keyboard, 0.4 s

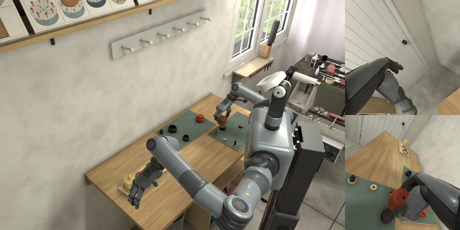R 349 1175 1539, 0 100 1, -88 0 -47, 51, tips 16 14 124, 27 81 125, 6 81 125, -13 42 57. L -95 938 746, 0 100 1, 74 0 67, 96, tips 17 13 122, 29 -106 123, 6 -107 125, -18 -107 121. Camera 2169, 1 60 80, 100 -2 0

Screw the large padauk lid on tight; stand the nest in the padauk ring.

R> a86 r1 w72 e7 x14
